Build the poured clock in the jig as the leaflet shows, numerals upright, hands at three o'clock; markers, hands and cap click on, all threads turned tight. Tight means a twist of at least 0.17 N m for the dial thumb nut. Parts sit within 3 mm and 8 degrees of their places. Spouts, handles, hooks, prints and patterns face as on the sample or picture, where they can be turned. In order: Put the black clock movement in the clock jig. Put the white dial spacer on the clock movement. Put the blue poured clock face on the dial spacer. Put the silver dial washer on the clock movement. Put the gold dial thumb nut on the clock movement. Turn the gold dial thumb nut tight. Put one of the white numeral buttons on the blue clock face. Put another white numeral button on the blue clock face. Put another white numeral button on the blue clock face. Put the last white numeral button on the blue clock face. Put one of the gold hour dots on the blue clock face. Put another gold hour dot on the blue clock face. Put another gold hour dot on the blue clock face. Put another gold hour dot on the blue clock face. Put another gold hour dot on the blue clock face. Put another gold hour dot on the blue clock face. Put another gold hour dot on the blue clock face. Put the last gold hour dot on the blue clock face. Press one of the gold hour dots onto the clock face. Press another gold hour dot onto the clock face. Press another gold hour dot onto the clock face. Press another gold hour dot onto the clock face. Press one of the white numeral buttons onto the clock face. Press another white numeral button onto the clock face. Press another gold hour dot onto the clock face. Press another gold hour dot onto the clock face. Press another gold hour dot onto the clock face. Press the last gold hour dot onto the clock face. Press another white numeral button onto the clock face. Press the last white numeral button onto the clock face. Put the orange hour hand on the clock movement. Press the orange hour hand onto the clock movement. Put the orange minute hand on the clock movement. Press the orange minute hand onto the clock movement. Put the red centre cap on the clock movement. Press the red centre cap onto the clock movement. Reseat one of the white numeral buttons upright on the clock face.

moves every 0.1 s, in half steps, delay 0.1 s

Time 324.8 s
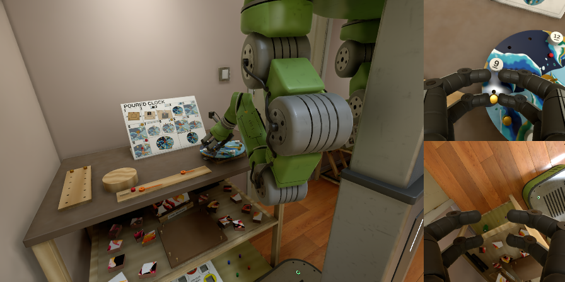C520 R627593501500600500501500400030t518477631i518523631m482523631r482477631e620546426 L495579440453578542568501574008t518512631i518488630m482488631r482512631e536565345

hold
Lr500495497
hold
hold
L495504505m500506497
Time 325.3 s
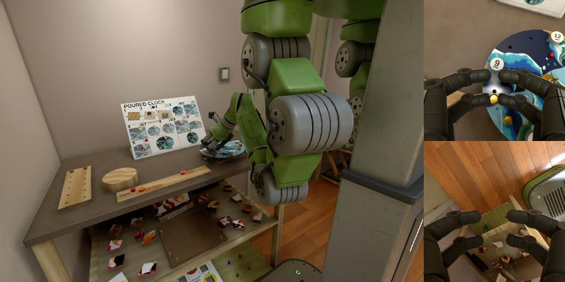C520 R627593501500600500501500400030t518477631i518523631m482523631r482477631e620546426 L495579439453578542568500574008t518512631i518488630m482488631r482512631e536565345

L489510510r500494497
L491512507
L494512503
L498512500
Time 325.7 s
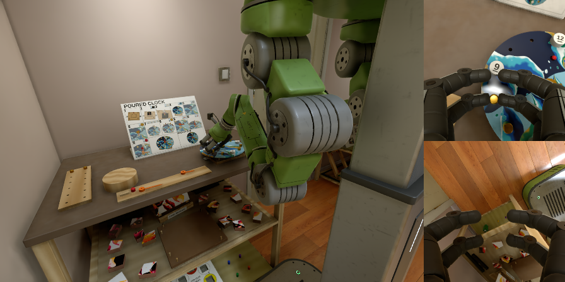C520 R627593501500600500501500400030t518477631i518523631m482523631r482477631e620546426 L493580441453578542568501574007t518512631i518488630m482488631r482512631e536566347

L500512498m500507496r500494496
hold
L500502498
hold
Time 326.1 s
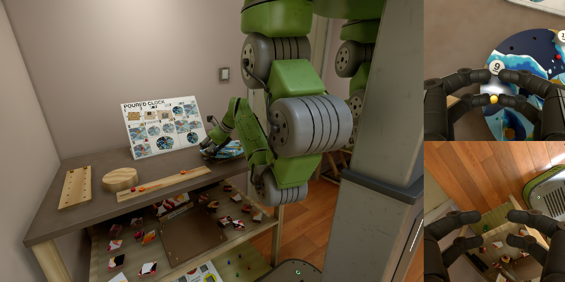C520 R627593501500600500501500400030t518477631i518523631m482523631r482477631e620546426 L493583441453578542568500574007t518512631i518488630m482488630r482512630e537566346

Lr500494497
Lt500503499i500497500m500503497r500497497
Lt500508500i500492501m500498498r500503498
Li500493500m500496498r500504498
Lt500505500m500495499r500505499
Lm500495501
